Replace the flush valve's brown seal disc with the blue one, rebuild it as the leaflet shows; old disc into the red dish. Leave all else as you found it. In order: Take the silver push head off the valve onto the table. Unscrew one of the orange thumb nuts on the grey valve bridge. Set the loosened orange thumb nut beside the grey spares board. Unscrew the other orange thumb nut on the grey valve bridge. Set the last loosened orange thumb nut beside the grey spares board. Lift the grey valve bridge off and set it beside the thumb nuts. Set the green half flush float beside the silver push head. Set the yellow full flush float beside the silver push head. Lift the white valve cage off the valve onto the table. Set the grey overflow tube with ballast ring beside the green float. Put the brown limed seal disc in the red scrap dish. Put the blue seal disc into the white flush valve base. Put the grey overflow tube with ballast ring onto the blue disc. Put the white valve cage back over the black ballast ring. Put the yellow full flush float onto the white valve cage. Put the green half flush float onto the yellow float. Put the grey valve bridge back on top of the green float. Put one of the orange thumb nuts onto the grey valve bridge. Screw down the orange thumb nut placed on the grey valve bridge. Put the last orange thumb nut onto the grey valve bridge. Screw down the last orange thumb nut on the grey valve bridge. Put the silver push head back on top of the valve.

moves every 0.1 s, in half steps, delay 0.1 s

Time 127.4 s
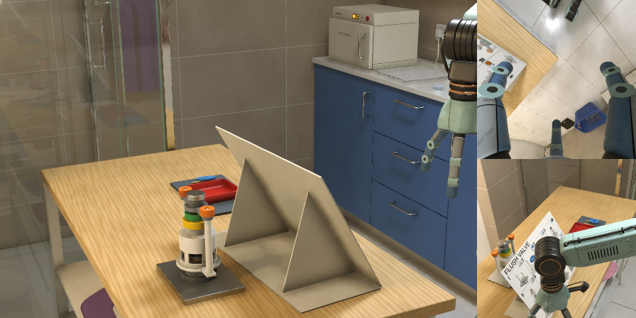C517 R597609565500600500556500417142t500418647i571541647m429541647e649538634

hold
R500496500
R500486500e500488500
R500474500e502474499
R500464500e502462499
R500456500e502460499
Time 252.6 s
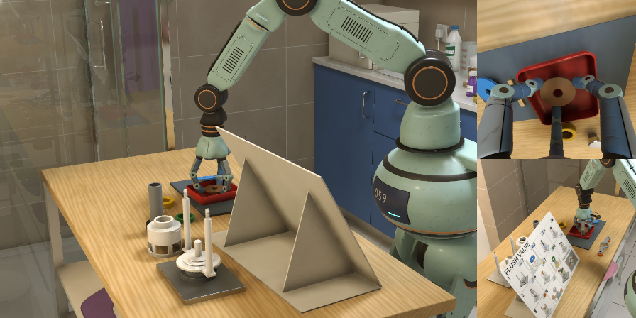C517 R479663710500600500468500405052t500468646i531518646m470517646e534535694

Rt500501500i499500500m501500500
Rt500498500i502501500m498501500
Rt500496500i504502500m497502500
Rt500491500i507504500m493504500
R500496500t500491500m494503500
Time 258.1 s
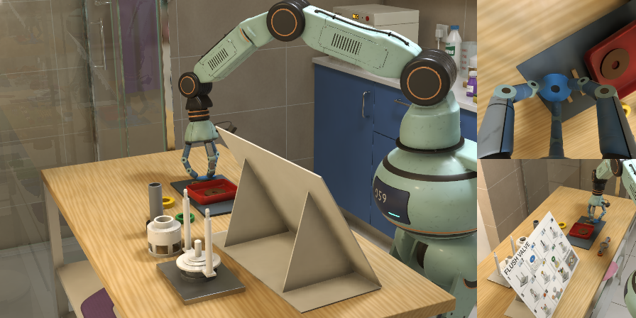C517 R472661739508598481444489418042t500471646i525514646m474515646e532552716

R497408477501492502500
R494388459503492503500
R490382437505492502500
R490390418505490502500
R487404406503490503500
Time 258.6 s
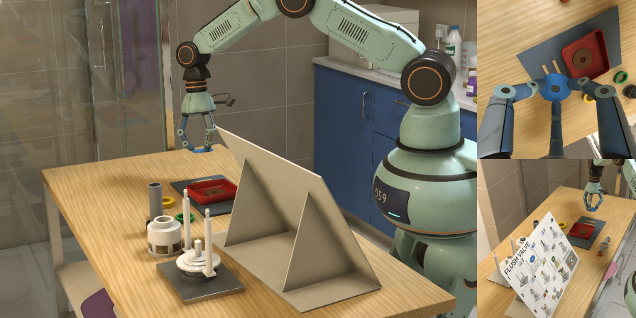C517 R470634728506599485451490414042t500471646i525514646m474515646e538533705

R487414395503490503500
R487426389503492503500
R487432382503492503500
R489440377505490502500
R492448374505490502500
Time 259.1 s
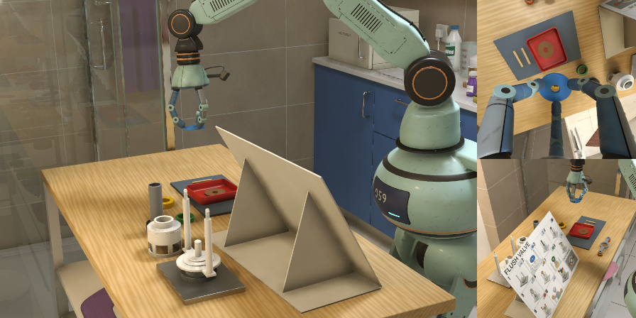C517 R467612698504599490459492409042t500471646i525514646m474515646e545521687

R494454369503490503500
R496462368503490501500
R499468364503490503500
R502476363503492503500
R505484364503492503500
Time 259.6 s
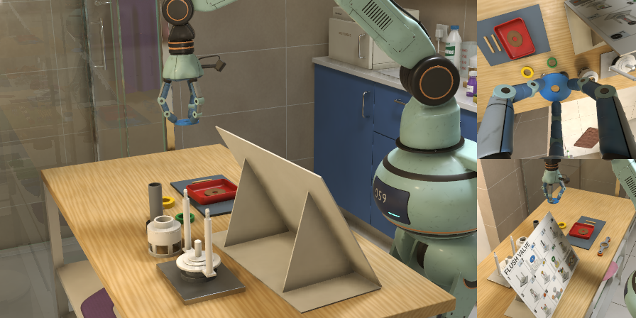C517 R465602662502600495467496406042t500471646i525514646m474515646e548518671

R508492365505490502500
R511500362505490502500
R515508362503490503500
R517520368501492502500
R520532369500492500500
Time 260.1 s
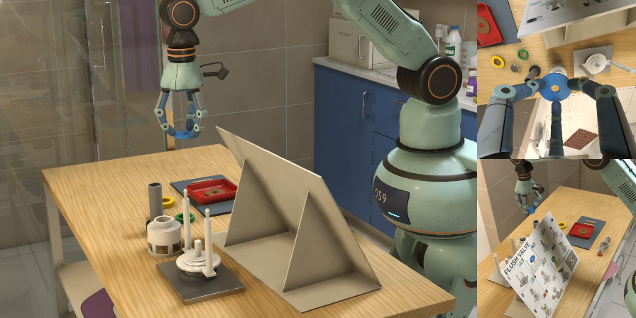C517 R468601625500600500476500403042t500471646i525514646m474515646e547524654

R520550375500490500500
R519568382500490500500
R516588403498492501500
R514606423498492501500
R509608453498490501500
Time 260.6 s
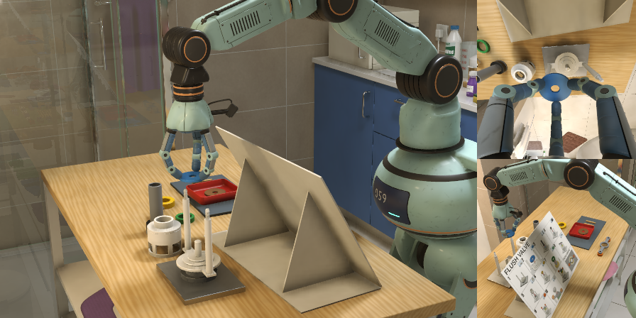C517 R473619594500600501483501401042t500471646i525514646m474515646e544539637

R504604477498492501500
R501580493498496501500
R500558500
R501530502
hold
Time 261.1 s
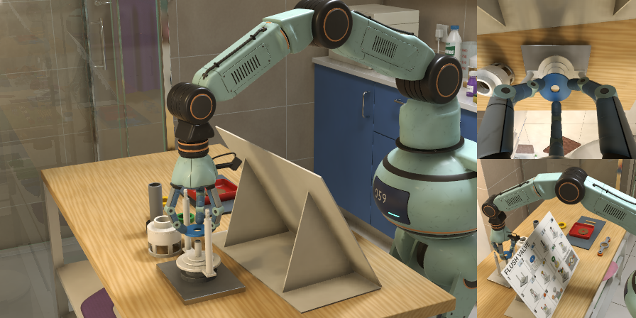C517 R473641589500600500488500401042t500471646i525514646m474515646e541547634

hold
hold
R498504501
R499508498
R499510498
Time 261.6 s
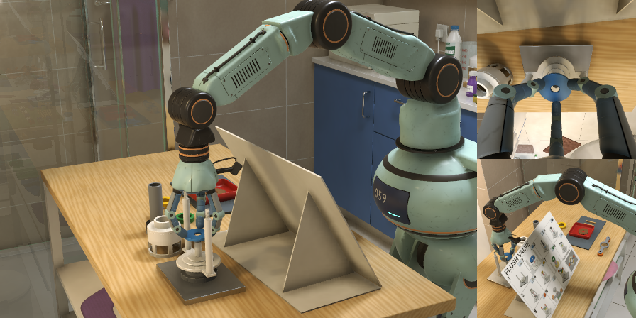C517 R473642589500600500488500401042t500471646i525514646m474515646e541547634

R499510498
R500508500
R500506500
R500506500
R500504500
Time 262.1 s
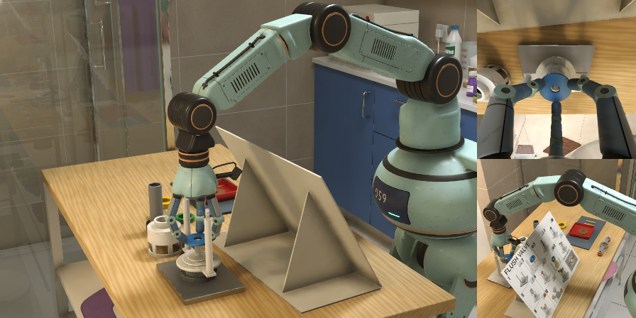C517 R473644589500600500488500401042t500471646i525514646m474515646e540549633

R500502500
hold
hold
R501516502
R501532502
R500536500
